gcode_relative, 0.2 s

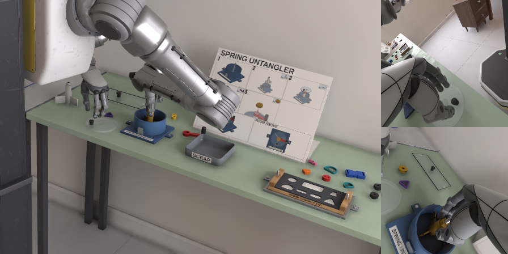R 550 26 78, 0 0 -100, 75 67 0, 18, tips 15 31 134, 25 65 135, 7 66 136, -11 43 71. L 415 169 61, 0 0 -100, 12 99 0, 40, tips 14 -22 134, 25 -78 135, 7 -78 135, -11 -45 68. Base. Camera -844 -1128 930, 73 51 -45, 61 -78 11

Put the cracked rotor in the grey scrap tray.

T1 G91 G1 X0.2 Y0.3 Z-0.1 A0.0 B0.0 C0.0 S16.3
T1 M100 (thumb) -0.1 1.0 0.0
T1 M100 (index) 0.0 -1.5 0.0
T2 G91 G1 X0.2 Y-0.3 Z0.4 A0.0 B0.0 C0.0 S39.4
T2 M100 (thumb) 0.6 -1.5 0.1
T2 M100 (ring) 0.0 0.3 0.9
